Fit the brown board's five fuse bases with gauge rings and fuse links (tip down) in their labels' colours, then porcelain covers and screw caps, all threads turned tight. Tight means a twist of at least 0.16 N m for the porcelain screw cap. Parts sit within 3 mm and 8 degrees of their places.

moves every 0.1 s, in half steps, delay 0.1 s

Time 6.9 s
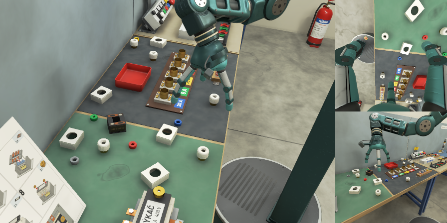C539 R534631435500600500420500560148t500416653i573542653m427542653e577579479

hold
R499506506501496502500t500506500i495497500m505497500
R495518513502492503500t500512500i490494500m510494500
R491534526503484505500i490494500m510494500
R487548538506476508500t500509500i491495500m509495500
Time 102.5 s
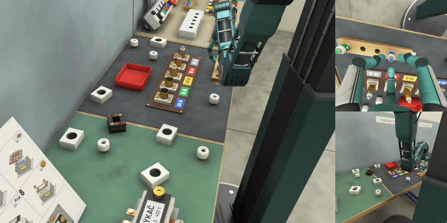C539 R569671551500600500444500417032t500476653i521512653m479512652e565638476

R499516498
R500508500
R500502500
hold
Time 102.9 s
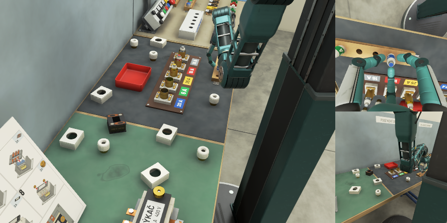C539 R569674551500600500444500417032t500476653i521512653m479512652e565638475

hold
Rt500503500i497498500m502499500
Rt500509500i492495500m507496500
Rt500505500i496498499m504498500
Rt500504498i493496497m506496497
Rt500508497i489494495m511494495
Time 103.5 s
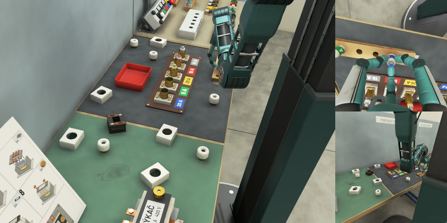C539 R569674551500600500444500417020t500482652i516509652m484509652e565638475

Rt500507498i491495497m508495497
R500498500t500506498i493496497
R500486500
R499472498i493496496
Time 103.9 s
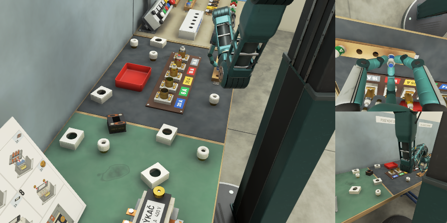C539 R569673551500600500444500417017t500483652i514508652m485508652e565638475

R488460489500496500500m507496496
R473456475498488501500i492496496
R451462454498480501500t500506497m508495496
R434472439500474500500t500507497i491495496
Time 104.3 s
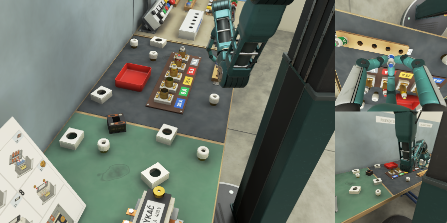C539 R563664546500600500452500412016t500483652i514508652m486508652e563639473

R426478432500472500500i490494495m509495496
R425482430498472501500t500508497m510494495
R424486428498470501500
R424488428498470501500
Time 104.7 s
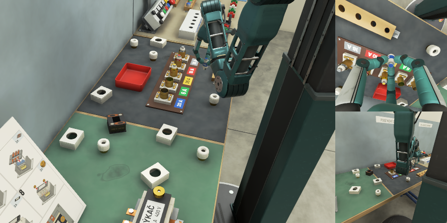C539 R547660531500600500472500404016t500483652i514508652m486508652e561641463

R424488428498470501500
R422488430498470501500
R422490430498470501500
R422492430498470501500
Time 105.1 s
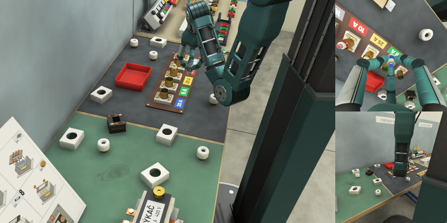C539 R530657515501600500494500400016t500483652i514508652m486508652e560642457

R425494430498472501500
R429496435498472501500
R438504445499476503500
R451510456499482503500
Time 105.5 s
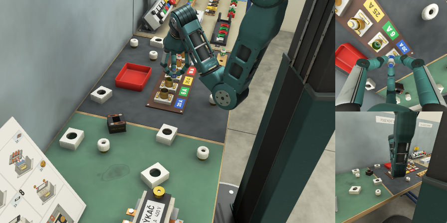C539 R515657501500600500515500401016t500483652i514508652m486508652e559642454

R473516475498490501500
R492518491
R499512498
hold
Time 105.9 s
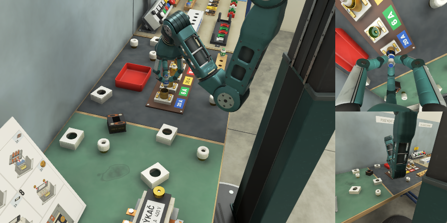C539 R512660497500600500519500402016t500483652i514508652m486508652e560642453

hold
hold
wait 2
R497510499
R494520499
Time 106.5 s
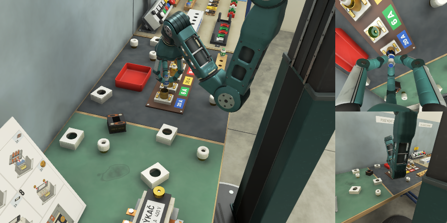C539 R511661497500600500519500402016t500483652i514508652m486508652e560642452

R496528501
R498534501
R500532500
R500524500
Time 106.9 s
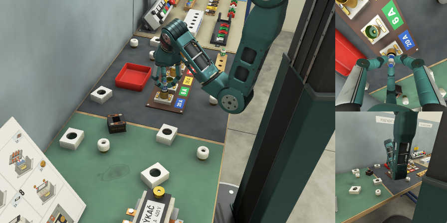C539 R511668497500600500519500402016t500483652i514508652m486508652e563642450

R500516500
R500510500
hold
hold
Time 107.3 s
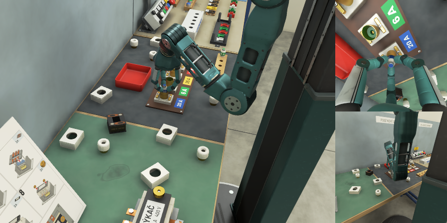C539 R511670498500600500519500402016t500483652i514508652m486508652e565642450

hold
R500500500500498500500t500504498i495497498m505497498
Rt500499500i499500500m501500500
Ri501500500m499500500
Rt500499500i501501500m499501500
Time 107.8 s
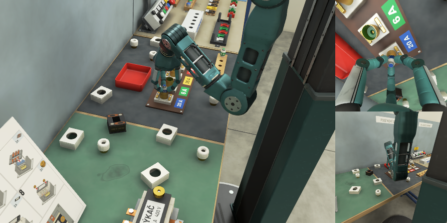C539 R511670498500600500520500402018t500482652i514508652m485509652e565642450

Rt500498500i502501500m498501500
R500496500t500497500i503502500m498501500
R502484499t500494500i506503500m495503500
R504470502500502500500
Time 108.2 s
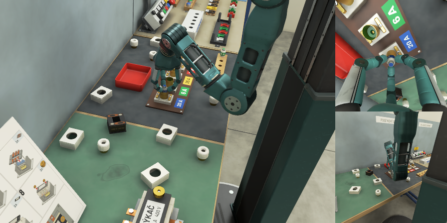C539 R511669497500600500520500402025t500479652i518510652m482510652e564642450

R514462520500504500500
R529460538500506500500
R546468560500510500500
R560480577500514500500
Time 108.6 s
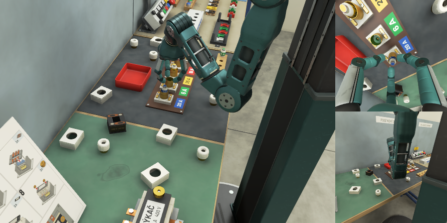C539 R517661505499600500515500401032t500475652i521512652m479512652e561642454

R566488586502516499500
R566492586502516499500
R564494587502514499500
R564496587502514499500
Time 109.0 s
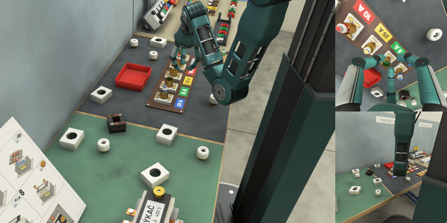C539 R531659524499600500503500400032t500475652i521512652m479512652e559641462

R566496586500514500500
R566498586502516499500
R566500586502516499500
R566500586502514499500
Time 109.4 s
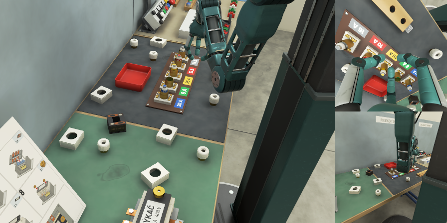C539 R546658543499600500492500400032t500475652i521512652m479512652e560638474

R566500586502514499500
R565502584502516499500
R565502584502516499500
R566502586502514499500
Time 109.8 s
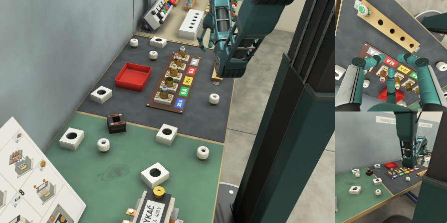C539 R561659562500600499480499402032t500475652i521512652m479512652e563633488

R563506585502514499500
R560508580502514499500
R552512569502512499500
R542516554503510501500
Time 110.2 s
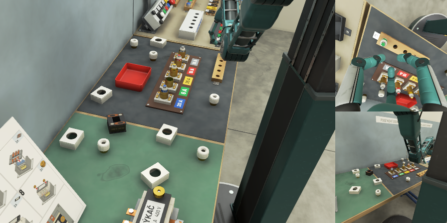C539 R574661580500600499471499404032t500475652i521512652m479512652e568625501

R522518531503506501500
R505518511
R498512501
hold
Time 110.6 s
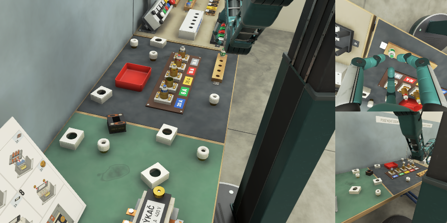C539 R577664584499600500468500405032t500475652i521512652m479512652e569623503

hold
R500500500
R500502500
R501508497499502498500
R502518496
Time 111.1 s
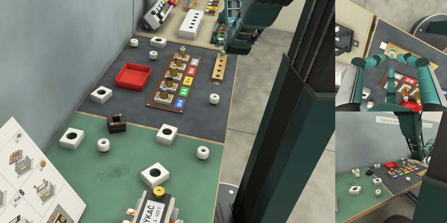C539 R577665584500600500468500405032t500475652i521512652m479512652e569623503

R501528497
R500534500
R500532500
R500524500
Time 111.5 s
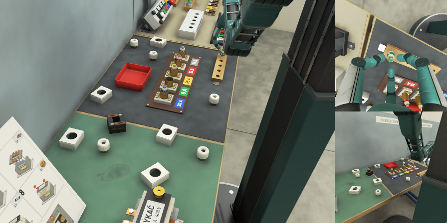C539 R577671583500600500467500405032t500475652i521512652m479512652e569624502

R500516500
R500510500
hold
hold
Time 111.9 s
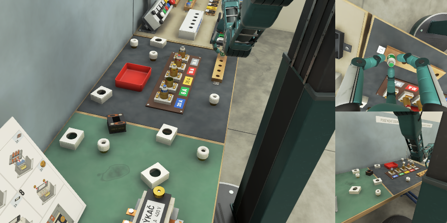C539 R577674584500600500467500405032t500475652i521512652m479512652e569624501

hold
Rt500506500i496498500m504497500
Rt500511500i491495500m509495500
Rt500507500i495497500m505497500
Rt500504498i494497498m506497498
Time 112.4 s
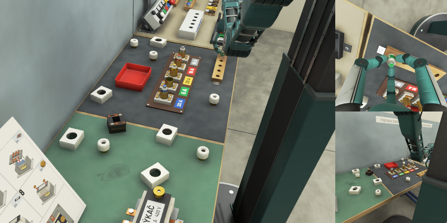C539 R577674584500600500467500405019t500483653i516509653m484509653e569624501

Rt500506496i491495495m509495495
Rt500508496i489494494m511494494
R500494500i490494495m510494495
R500480500
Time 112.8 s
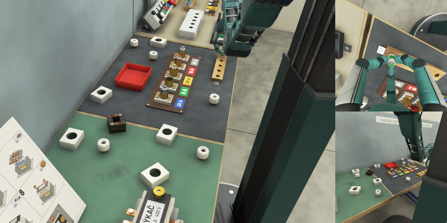C539 R577674583500600500467500405016t500484651i515509651m486508651e569624501

R494464492
R484458480500496500500
R464462462500492500500
R445468441500488500500
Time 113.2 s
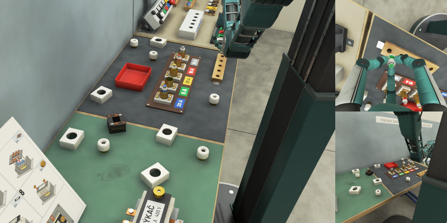C539 R574666579500600500470500405016t500484651i515508651m486508652e567626498

R433476427500486500500
R431482424500486500500
R431486424498486501500
R431488424497486499500
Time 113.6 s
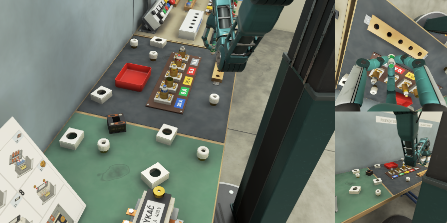C539 R559661563500600501480501402016t500484651i515508651m486508652e562633486

R428490423497486499500
R428490423498486501500
R428490423498486501500
R428492423498484501500
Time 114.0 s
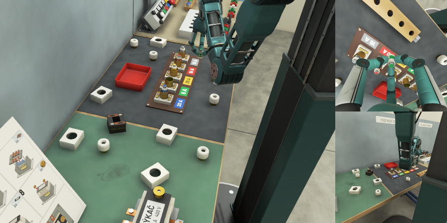C539 R543659546501600501491501400016t500484651i515508651m486508652e558638475

R430492422498484501500
R431494424498486501500
R430496427498486501500
R430498427498486501500
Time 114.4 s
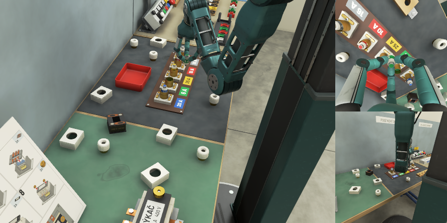C539 R528657529500600501503501400016t500484651i515508651m486508652e556640466

R439502433500488500500
R451508446500490500500
R466514465498492501500
R484518484
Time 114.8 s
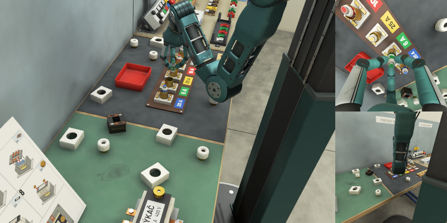C539 R517659517500600501511501401016t500484651i515508651m486508651e555641461

R497514495
R500506500
R500502500
hold
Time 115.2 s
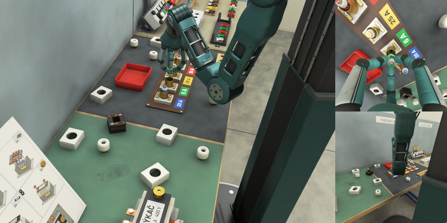C539 R516661517500600500511500401016t500484651i515508651m486508651e556641460

hold
R499508503
R499518503
R498528501
R500532500
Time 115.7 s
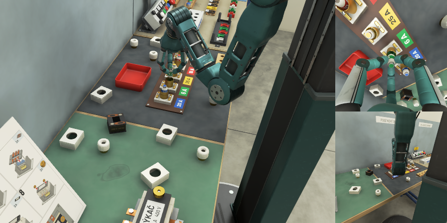C539 R516665517500600500511500401016t500484651i515508651m486508651e557641459

R500528500i491493495m509494495
R500522500i491493495m509493495
R500516500i491493495m509493495
R500508500i491493495m509493495
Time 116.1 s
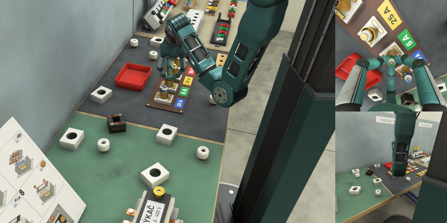C539 R516670517500600500511500401016t500484651i515508651m486508651e559642457

R500504500i491493495m509493495
Ri491493495m509493495
Ri491493495m509493495
Ri491493495m509493495
R500498500499500498500t500505498i493495497m507495497
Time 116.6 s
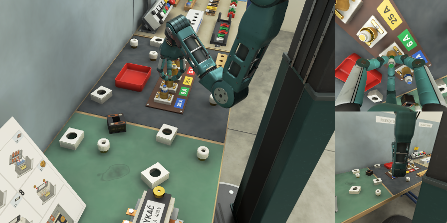C539 R516670517500600500511500401016t500484651i515508651m486508651e559642456

Rt500502499i498498499m502498499
R500500500500498500500t500499500i501500500m499500500
Rt500499500i501501500m499501500
R500500500500502500500t500498500i502501500m498501500
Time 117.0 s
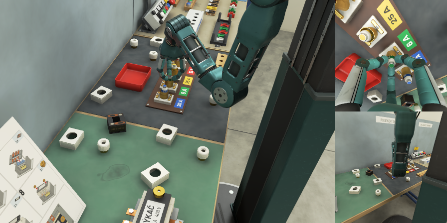C539 R516670517500600500512500401020t500483652i516509652m484509652e559642457

R500498500t500498500
R500494500t500494500i505503500m495503500
R500486500t500488500i510506500m490506500
R497476499t500483500i514508500m486508500
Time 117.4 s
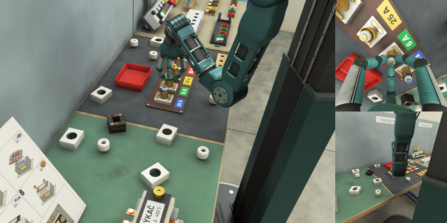C539 R516669517501600500511500401030t500476652i521512652m480512652e558642457

R484464494500498500500t500481500i517510500m483510500
R466458489500494500500t500482500i516509500m484509500
R440470480500492500500
R416484473500488500500
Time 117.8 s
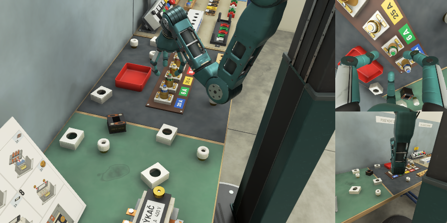C539 R508661515500600500514500401072t500455652i538522652m462522652e552640461

R405494468498486501500m497502500
R404502466498488501500t500499501
R402506468500488500500
R404508469500486500500
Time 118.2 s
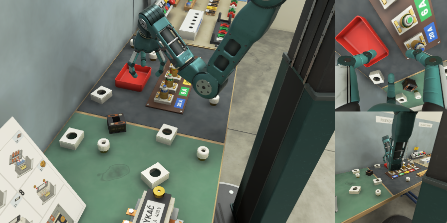C539 R487661507501600500524500403077t500452653i540523652m459523652e541637463

R405510468498486501500
R405512468498486501500
R408514469499488503500
R414518470499488503500
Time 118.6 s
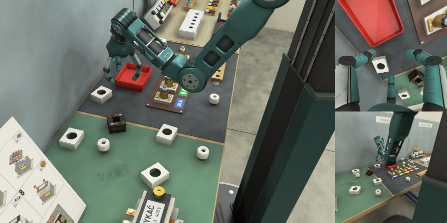C539 R466664500501600500534499406078t500452653i540523652m459524652e529632463

R428522477501490502500
R447524483500492500500
R472522490
R491518497
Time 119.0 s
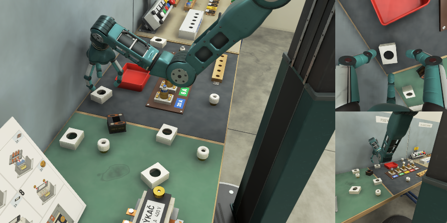C539 R454669496502600499539499408078t500452653i540523652m459524652e522628462

R500510500
hold
hold
hold
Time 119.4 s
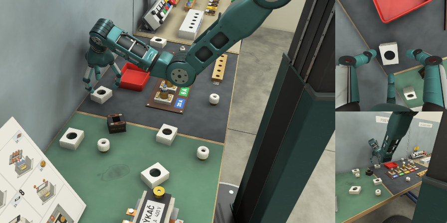C539 R454670496501600499539499408078t500452653i540523652m459524652e522628462

R497508502501500502500
R492516503
R494528502501500502500
R496534501
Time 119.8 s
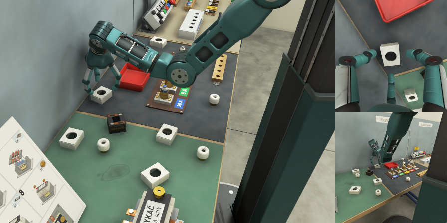C539 R453674497500600500539500408078t500452653i540523652m459524652e522629462

R500534500
R500526500
R500516500
R500510500
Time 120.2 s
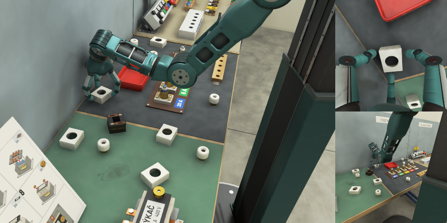C539 R453680497500600500539500408078t500452653i540523652m459524652e523629461

hold
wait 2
Rt500506500i495497501m505497501
Rt500512500i491495501m509495501
Rt500513499i490494500m510494500
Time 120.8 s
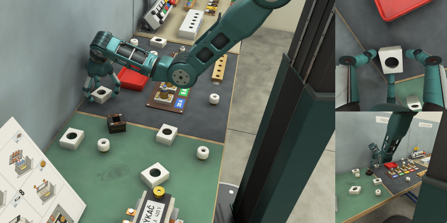C539 R453680497500600500539500408073t500455653i539522652m461522653e523629461

Rt500502499i498499499m502499499
Rt500505498i493496498m507496498
Rt500509498i488493497m511494497
Rt500513497i485491496m515491496
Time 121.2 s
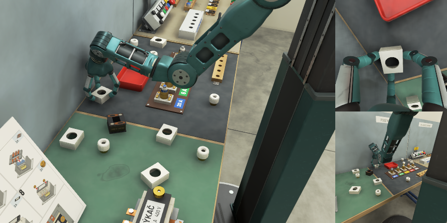C539 R453680497500600500539500408057t500463652i532519652m468518652e523629461

hold
R500492500i486492495m512493496
R500478500i485491495
R511458509500506500500
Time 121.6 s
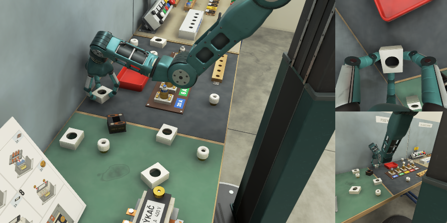C539 R453679497500600500539500408054t500465652i532518652m470517652e523629461

R529440524500516500500
R549438539500524500500
R562452552500532500500
R569468557499536498500
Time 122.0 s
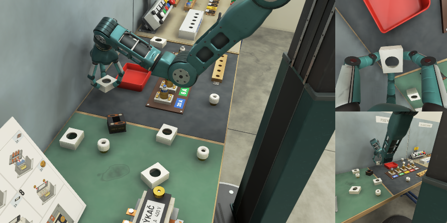C539 R461667503499600500526501404054t500465652i532518652m470517652e525630464

R571478558499536498500
R571484558499536498500
R572488559500538500500
R570488559500538500500
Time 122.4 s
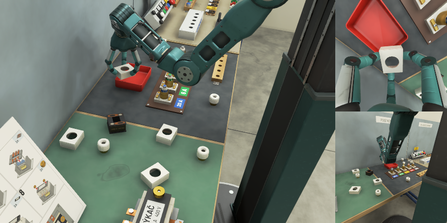C539 R476662516499600500498500400054t500465652i532518652m470517652e530631470

R571488558501536497500
R571488558501536497500
R570488559500536500500m512495496
R570488559500536500500m512495496
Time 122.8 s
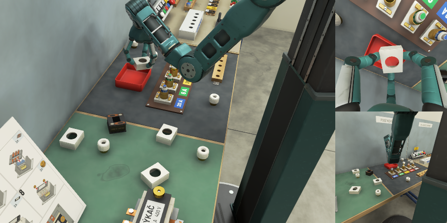C539 R492660529499600500470499404054t500465652i532518652m470517652e534631476

R571488558501536497500m512495496
R571488558501536497500m512495496
R571488558500538500500m512495496
R569492557500536500500m512495496
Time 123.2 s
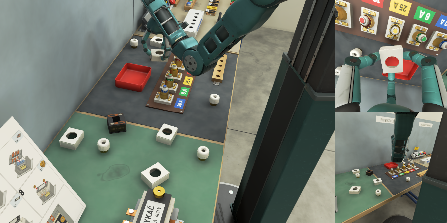C539 R508658542499600500445499416054t500465652i532518652m470517652e538629484

R569494557502536499500m512495496
R562500552501532497500m512495496
R551508543499526498500i485491495m512495497
R534516528500518500500i485491495m512496497
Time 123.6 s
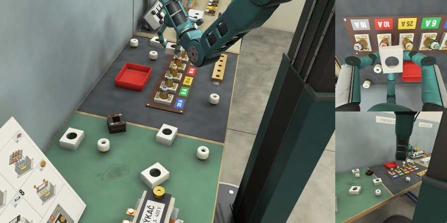C539 R522657554500600499426499433054t500465652i532518652m470517652e541626492

R515518511i485491495m512496497
R504516502502502499500i485490495m512496496
Ri486490495m512496496
Ri486490495m512496496
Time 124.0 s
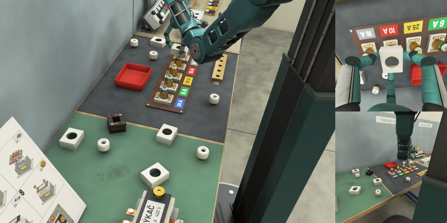C539 R525661556500600500422500438054t500465652i532518652m470517652e542626492

Ri485490495m512496497
Ri485490495m512496497
R499500498500498500500i485490495m512496497
R497504499500494500500i485490495m512496497
R498516501500492500500i485490495m512496497
